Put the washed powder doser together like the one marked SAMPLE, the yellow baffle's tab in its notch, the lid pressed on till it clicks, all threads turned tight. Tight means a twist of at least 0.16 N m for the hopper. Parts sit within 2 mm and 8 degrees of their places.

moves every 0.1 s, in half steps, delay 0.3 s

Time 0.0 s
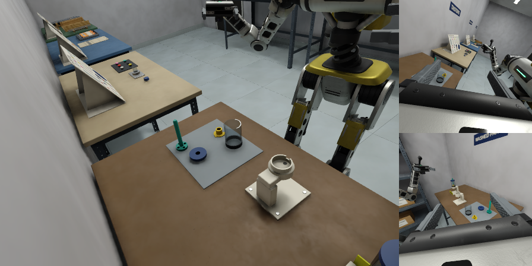C538 R511549485498507400401485500110e561598549 L583540373424507565564487576110e650595369

hold
B504500505
B513500519
B525501537
R497502495 L498502496 B536502552
L501502496 B542502561
R499500496 B544502564
B541502561
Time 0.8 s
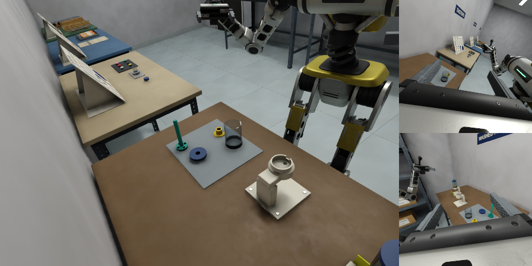C538 R504550468508507401401485491110e547598536 L586539363418507557556487582110e653595365

B535502551
B525501536
L500498503 B512501518
R502498506
R503498508 L501498504
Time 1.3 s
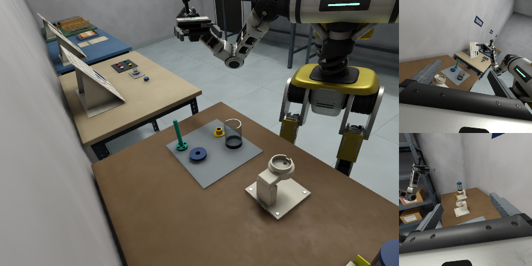C538 R493550428528507404405486471110e521598504 L595540342408507540538486591110e660595359

hold
hold
hold
R500500500
hold
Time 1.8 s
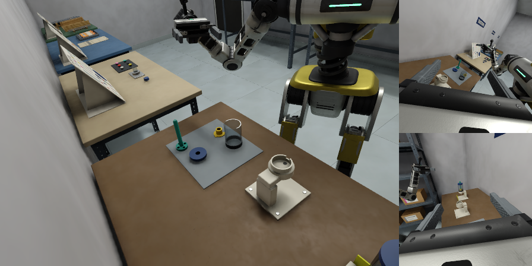C538 R493549428529507404406485471110e521598503 L596539342408507539538487592110e661595359

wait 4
R501500494502498499500
R502502489502498496500
R504504481504496495500e488500489
R507504474507494493500e480502482
R508504468508492490500e475498481
R510506462509490489500e472496480
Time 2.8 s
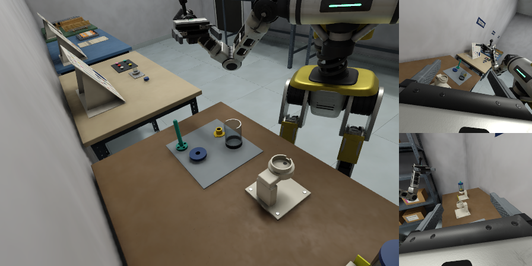C538 R493550426530508405406488469110e520598502 L596539342408507539538487592110e661595359

R511508456514490488500e469492475
R515508451518490488500e465490473
R519510449520490487500e461488471
R521512445521490488500e460486469
R522516444524492489500e459482467
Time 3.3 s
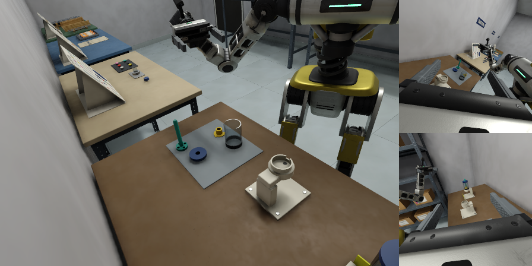C538 R496551416539514409408500461110e511596496 L596539342408507539538487592110e661595359

R525518444529494490500e457476469
R525522444532496490500e455472470
R524526446534498494500e455466470
R520530451537502494500e458464470
R517534457538506496500e460460474
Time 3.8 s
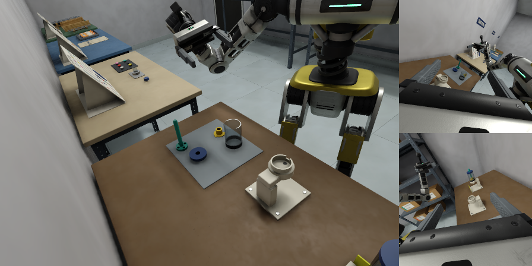C538 R502555401548529418413520456110e500591488 L596539342408507539538487592110e661595358

R512538461539510500500e462458475
R504542466540514502500e464454479
R497546473539520505500e466450485
R488548482538524506500e470450491
R478548488536528507500e474450493
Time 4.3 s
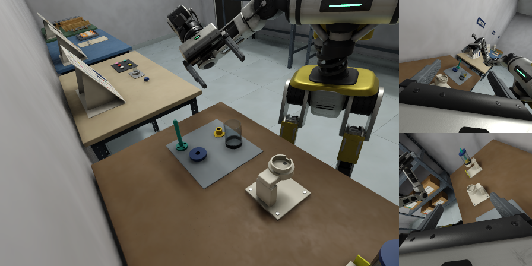C538 R507565388546555430412536470110e489580480 L596539342408507539538487592110e661595359

R468548495534532508500e478448496
R461548502533534509500e481448501
R453546510531536510500e483450504
R446542517528538513500e487452509
R444538524525540512500e490454509
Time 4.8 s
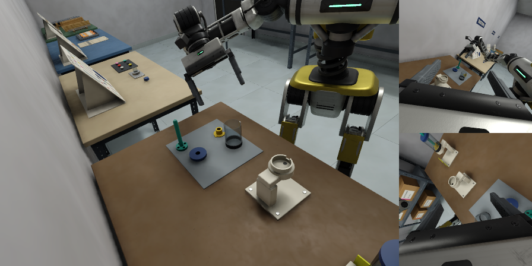C538 R501578384526579445407535506110e482566479 L596539342408507539538487592110e661595359

R441534527521540513500e493460514
R439532531518538512500e497466517
R441528535515536512500e499468520
R444524538514536510500e500470517
R448520537511534509500e501478516
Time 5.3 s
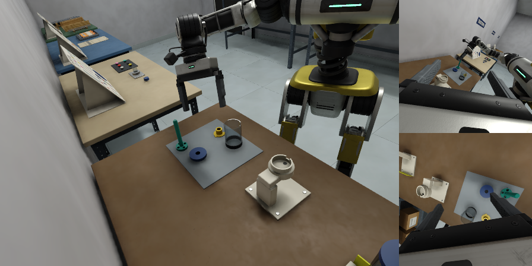C538 R486588390500592460413520546110e480555482 L596540342408507539538487592110e661595358

R451518535509530510500e501478516
R457516533508528509500e502482513
R464512532506524508500e503486515
R470510530504520507500e503488512
R477506523503516505500e502492511
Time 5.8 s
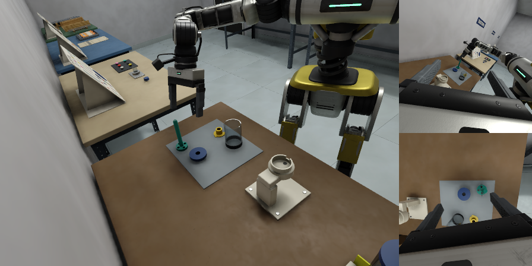C538 R472594400481595474431506572110e480548486 L596540342408507539538487592110e661595359

R482506517502512503500e502494506
R488504511501508502500
R494502506
hold
hold
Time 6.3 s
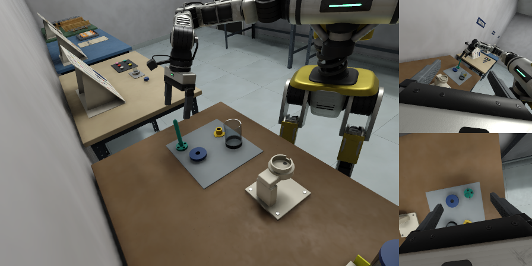C538 R465597406473594481443501582110e481546489 L596540342408507539538487592110e661595359

R493518493501510502460
R487538487501520502460
R487560487502522499460
R489572491500520500475
R492574496500512500500
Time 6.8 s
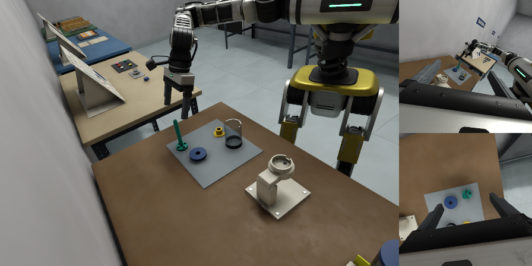C538 R464599406471594483448500585077e480548487 L596539342408507539538487592110e661595359

R496568498
R499554498
R500538500
R501520502
R500506500
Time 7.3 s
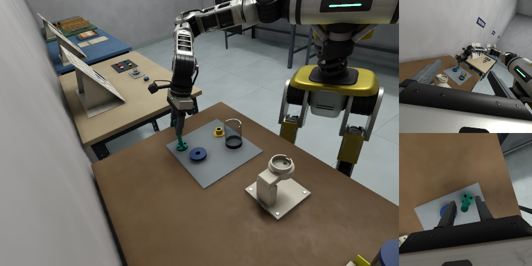C538 R462617404470594487458500591045e480554482 L596539342408507539538487592110e661595359

hold
hold
R500500500500500500460
R500500500500500500460
R500500500500500500460
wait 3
R500500500500500500482
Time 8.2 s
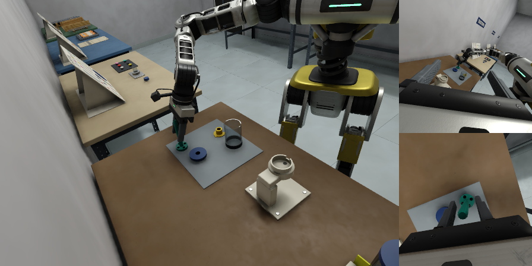C538 R462621404470594486458500591045e480555482 L596539342408507539538487592110e661595359

hold
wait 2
R502476499500490500500
R505454497500478500500
R512440489500470500500
R524442482501466502500
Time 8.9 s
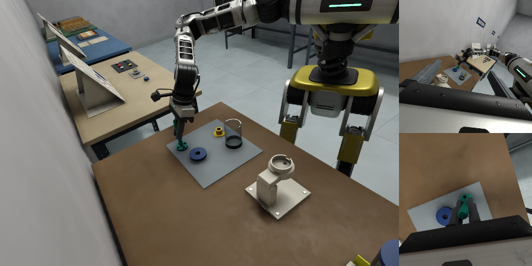C538 R462621404470594486457500591013e480554483 L596539342408507539538487592110e661595359

R540450470500462500500
R553462464500462500500
R560466457500462500500
R564468455500464500500e493500464
R564468455500464500500
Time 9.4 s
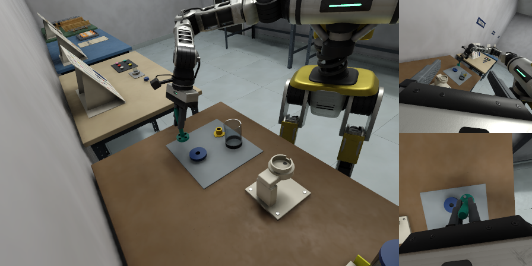C538 R469607399475594478432499574013e479551483 L596539342408507539538487592110e661595359

R563468458500462500500
R563468458500462500500
R563468458500464500500
R563468458501464497500
R563468458501462497500
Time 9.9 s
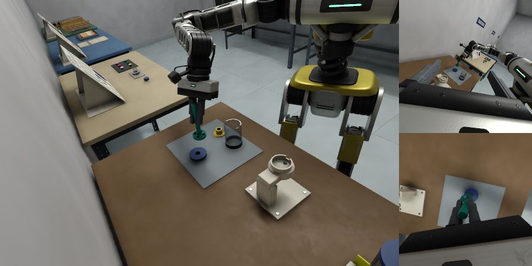C538 R486598387484594471411499546013e478552472 L596539342408507539538487592110e661595358

R563468458500462500500
R563468458498462501500
R563472458500464500500
R563476458500464500500
R566482458500462500500
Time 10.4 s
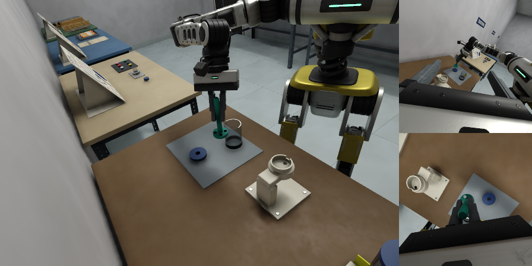C538 R503589376495594467401499512013e478552457 L596539342408507539538487592110e661595358

R566486458499462498500e516494438
R566494458499464498500e519494439
R564498459500464500500
R556502465500470500500
R543502471500478500500
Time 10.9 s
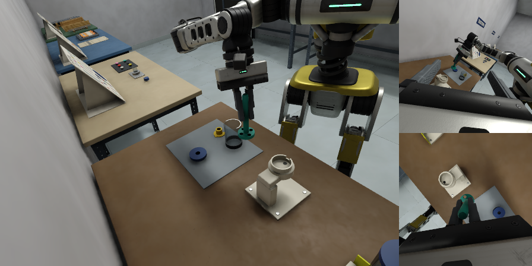C538 R520584364507594467402499478013e482552441 L596539342408507539538487592110e661595359

R523504484499486498500
hold
hold
hold
R510504479501506502500
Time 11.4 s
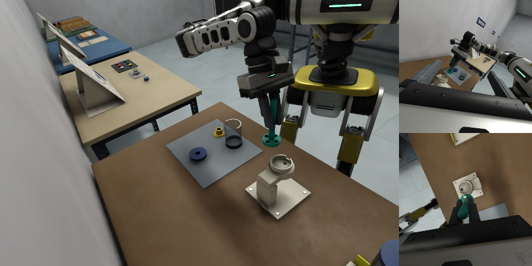C538 R531585357514594470410500457013e485552432 L596540342408507539538487592110e661595358

R518510459501510502500
R520524455500512500500
R517538464500510500500
R508538480
R502528492
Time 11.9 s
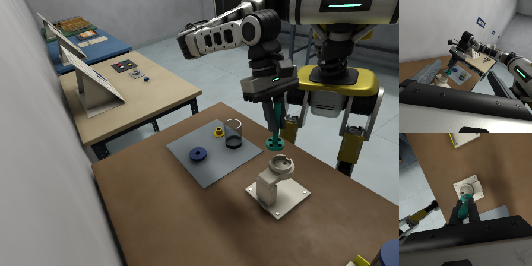C538 R534586352512595470408500462013e489553426 L596540342408507539538487592110e661595358

R500522500
R498520501
R498520501
R500518500
R501512502
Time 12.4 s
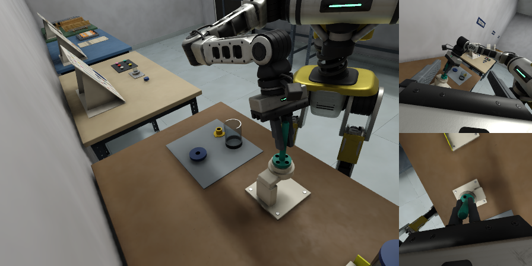C538 R535594348511595469406500465013e491556424 L596539342408507539538487592110e661595358

hold
R500504500500500500500
hold
R500504500500500500532
hold
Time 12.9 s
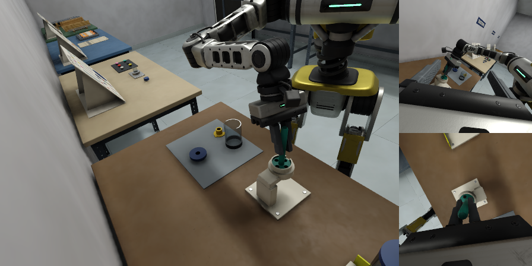C538 R535597348511594469406499465013e490558425 L596539342408507539538487592110e661595358

hold
hold
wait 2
R499476503
R497452509
R492432520500498500500
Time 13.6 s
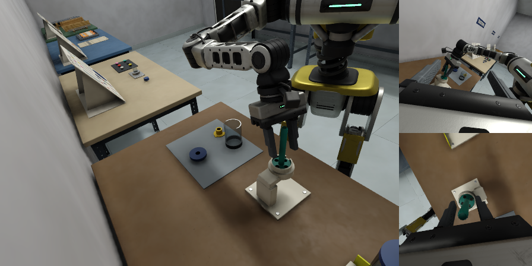C538 R535598348511594469406499465045e490558425 L596539342408507539538487592110e661595358

R484426533500494500500
R469448555499484498500
R457482575498474497500
R450516584498470497500
R450534584498468497500
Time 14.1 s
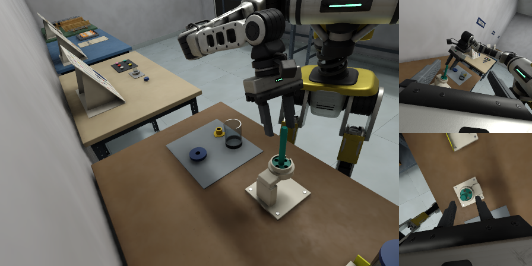C538 R531582356513594469409499460045e486551431 L596539342408507539538487592110e661595358

R452540583498468497500
R450540584498468497500
R450540584498468497500
R450538584498468497500
R450538584499468498500
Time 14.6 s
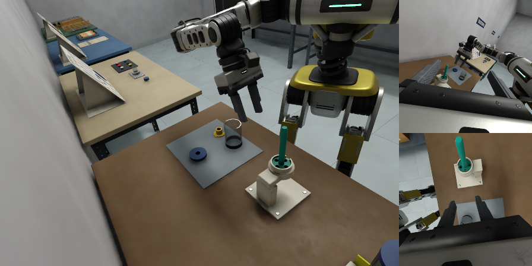C538 R518590378525593472424500435045e478555459 L596539342408507539538487592110e661595358

R450540584499468498500
R450538584498468497500
R449538585498470497500
R451534581498470497500
R457532575499472498500
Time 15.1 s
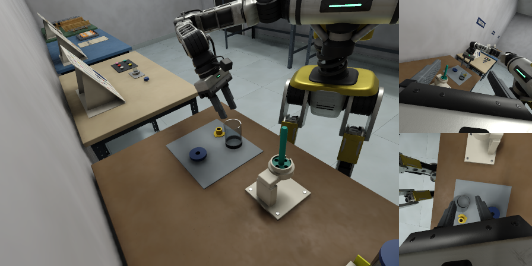C538 R505600401534591478446500416045e480551485 L596539342408507539538487592110e661595358

R465524560499478498500
R476518543499484498500
R487510523502490499500
hold
R500500500500500500500
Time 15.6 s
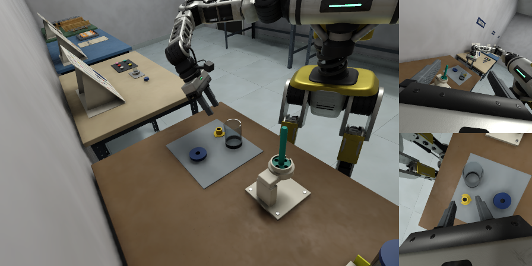C538 R495607419541590484466499406045e484545497 L596539342408507539538487592110e661595358

hold
hold
R509516496500496500500
R517534493500490500500
R522554493500488500500
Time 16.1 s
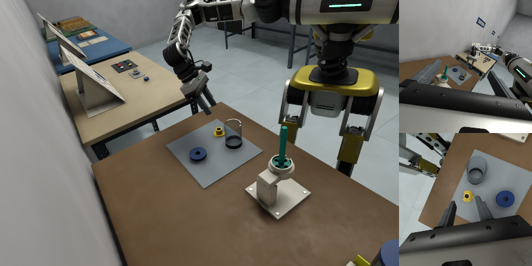C538 R494608420541590486467500406045e484544497 L596539342408507539538487592110e661595358

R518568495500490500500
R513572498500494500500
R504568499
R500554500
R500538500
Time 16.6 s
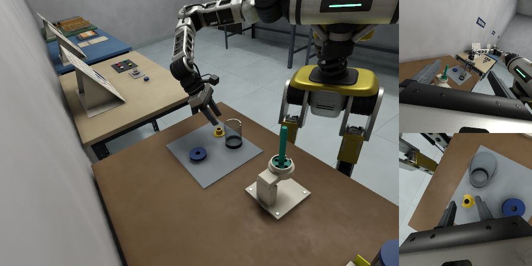C538 R499622418543590489475500403045e482550493 L596539342408507539538487592110e661595358

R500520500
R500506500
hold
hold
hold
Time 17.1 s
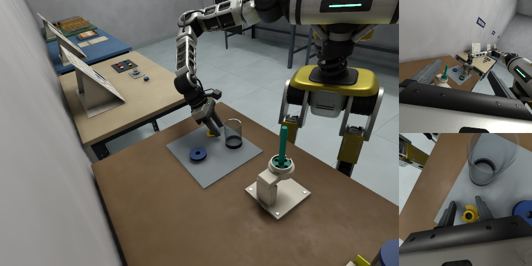C538 R499631418542590489475500403045e482554490 L596539342408507539538487592110e661595358

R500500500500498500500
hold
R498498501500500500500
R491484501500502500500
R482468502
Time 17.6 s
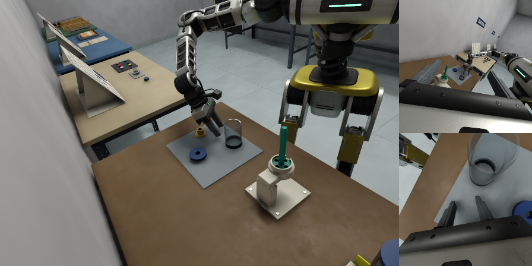C538 R499631418542590489476500403045e482554490 L596539342408507539538487592110e661595358

R467458505500504500500
R452456508500506500500
R442470510500508500500
R439488510500508500500
R448498509500506500500
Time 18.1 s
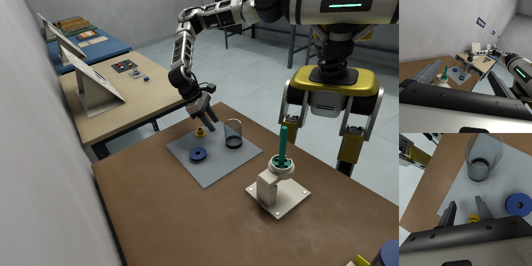C538 R492623419542590488473500404045e483550493 L596539342408507539538487592110e661595358

R463502506500504500500
R481502503
R494500502500502500500
R500500500
hold
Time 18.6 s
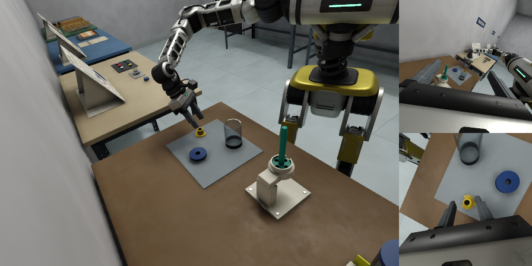C538 R480622421541590486468500405045e483550493 L596539342408507539538487592110e661595358

R500504500
R502520499
R504538499500498500500
R504546499
R502542499e497508488
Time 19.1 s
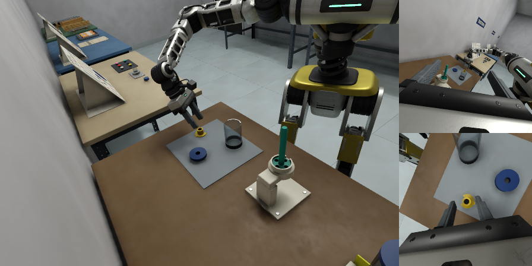C538 R480623421541590486467500405045e482550493 L596539342408507539538487592110e661595358

R502524499
R499506498
hold
R500500500
R500500500500500500460
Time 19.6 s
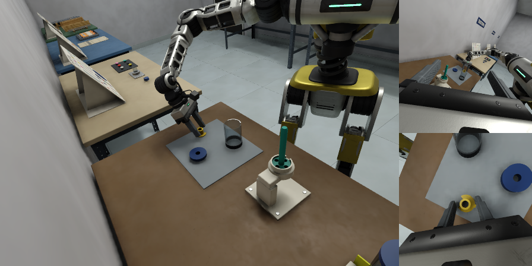C538 R481631421542590486468500405045e482552490 L596539342408507539538487592110e661595358

R500500500500500500460
R500500500500500500473
hold
hold
hold
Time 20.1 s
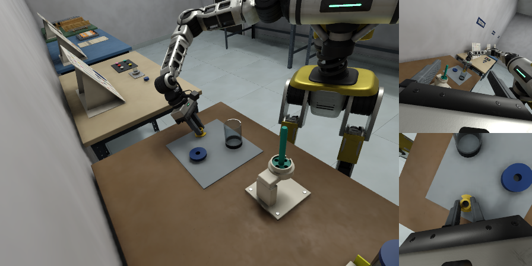C538 R481631421542590486468500405023e482552490 L596539342408507539538487592110e661595358

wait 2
R500480500500516500500
R499460498500530500500
R499450496500536500500
R500452493500538500500
R502454489500540500500
R505458487500540500500
R508460483500538500500
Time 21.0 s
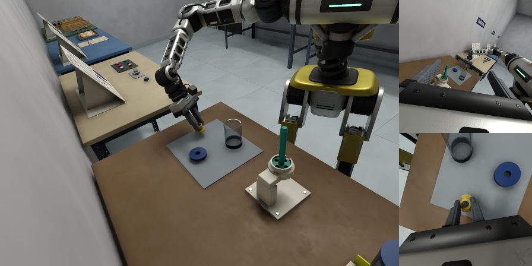C538 R481623421537590478449500414023e484546497 L596539342408507539538487592110e661595358

R510462479499538498500
R514466474499538498500
R517470472500538500500
R519472468500538500500
R523474465500540500500
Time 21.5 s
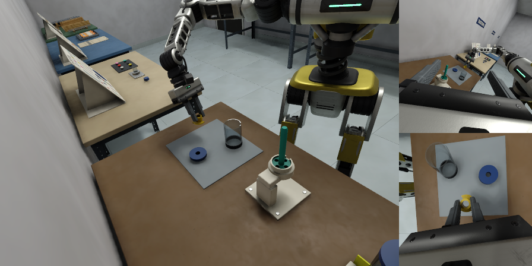C538 R483612416527590466421500438023e486541502 L596539342408507539538487592110e661595358

R524476464500540500500
R524476464500540500500
R523474463500540500500
R523474463500538500500
R523476465499538498500
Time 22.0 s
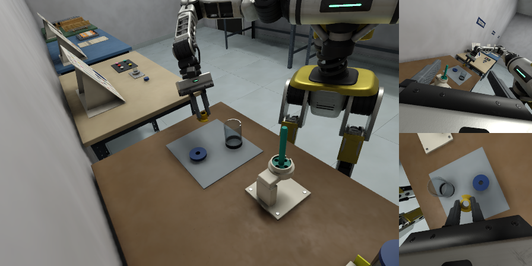C538 R488605407513590459405500470023e485542500 L596539342408507539538487592110e661595358

R524476467499540498500
R523476465500540500500
R523476465500540500500
R523476465500540500500
R524476467500540500500
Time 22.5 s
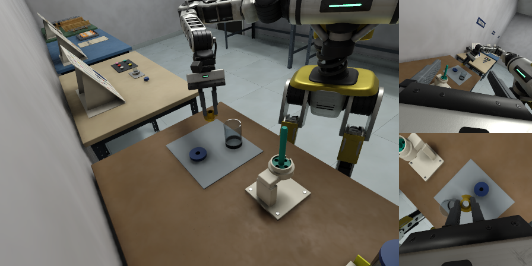C538 R495598398497590456400500506023e482548491 L596539342408507539538487592110e661595358

R524476467500540500500e488522421
R524476467500538500500
R522476468500538500500
R523476470500540500500
R525476469500540500500
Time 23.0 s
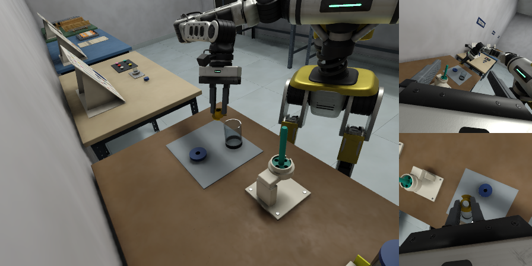C538 R501592389481590460409500541023e478555471 L596539342408507539538487592110e661595358

R526476468500538500500e511494408
R524476467500538500500e512474415
R525474469500540500500e512460422
R526476470500540500500e516454427
R526476470500538500500e521446431
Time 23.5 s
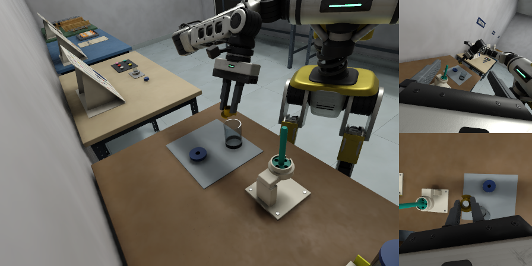C538 R507585380468590469429500571023e480555448 L596540342408507539538487592110e661595358

R525476469500538500500e522446437
R525476469500538500500e529446439 Le502502499
R526478470499538498500e534444443
R528478469499540498500e536440449
R528480469500540500500e541444450
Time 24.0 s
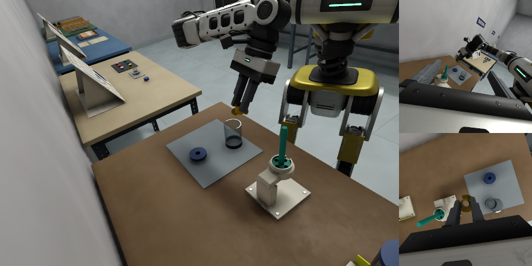C538 R514579372459590483459499591023e486541429 L596540342408507539538487592110e661595358

R528482469500538500500e545448453
R529486468500538500500e547450459
R529490468500538500500e551452461
R531494467500538500500e557460459
R531494467498538501500e559462463
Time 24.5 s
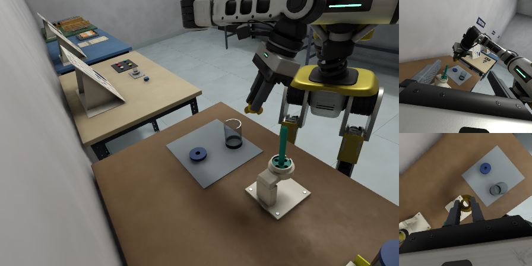C538 R521573364456590498495499600023e498526416 L596539342408507539538487592110e661595359

R531498467497538499500e561466466
R531500467499538498500e564472466
R531502467500536500500e564486466
R527502472498530501500e556492472
R518502483498518501500e535498484
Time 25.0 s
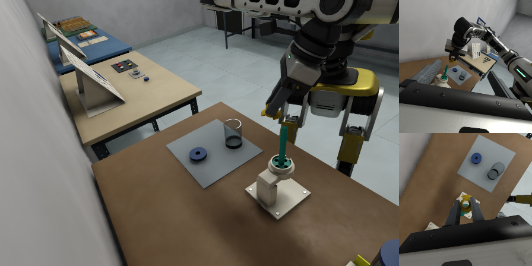C538 R529572355458590514531500595023e514517406 L596540342408507539538487592110e661595358

Re513500494
hold
hold
R497512499501502497500e502498499
R497524499e506494498
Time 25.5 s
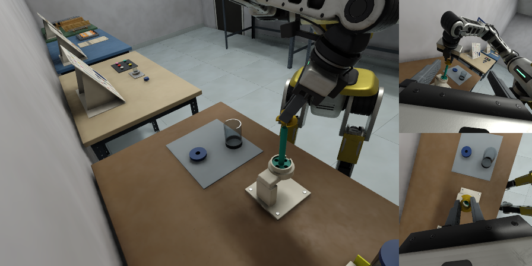C538 R534572350461589521548500588023e522516402 L596539342408507539538487592110e661595358

R497528499
R500528500
R500530500
R500536500
R500552500
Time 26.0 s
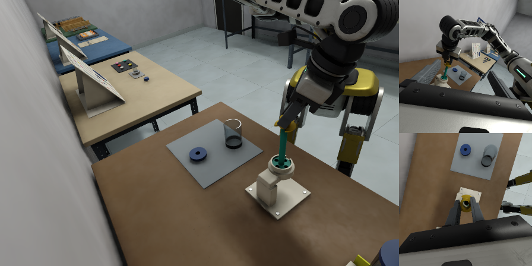C538 R534577350462590522549499587023e522516401 L596539342408507539538487592110e661595359

R501568502
R501572502
R500570500
R500556500
R500538500
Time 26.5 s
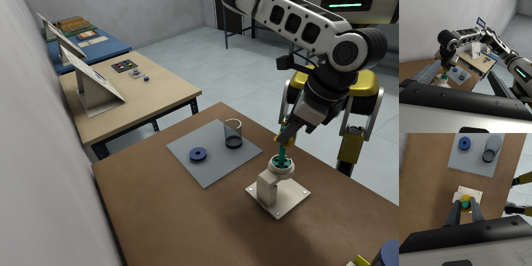C538 R534591350462590522549499587023e522524399 L596540342408507539538487592110e661595359

R501518502
hold
hold
hold
R499506498
